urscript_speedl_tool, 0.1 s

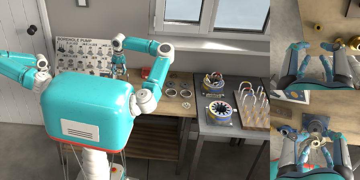R -85 1047 1420, -1 100 1, 73 2 -68, 50, tips 0 -29 123, 32 0 123, 0 34 122, -31 0 123. L -549 1187 1405, 0 100 -1, 80 0 60, 42, tips 0 28 123, 27 0 123, 0 -28 123, -27 0 123. Camera 1247, 1 65 76, 100 -2 0

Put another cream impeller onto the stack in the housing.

speedl(in_tool([-0.001, -0.003, 0.050, 0.00, 0.00, 0.03]), a=5) # right
rq_move(185) # right
set_thumb([0.000, 0.000, 0.000]) # right
set_index([0.000, 0.000, 0.000]) # right
set_middle([0.000, 0.000, 0.000]) # right
set_ring([0.000, 0.000, 0.000]) # right
speedl(in_tool([0.000, 0.000, 0.000, 0.00, 0.00, 0.00]), a=5) # left
rq_move(169) # left
set_thumb([0.000, 0.000, 0.000]) # left
set_index([0.000, 0.000, 0.000]) # left
set_middle([0.000, 0.000, 0.000]) # left
set_ring([0.000, 0.000, 0.000]) # left
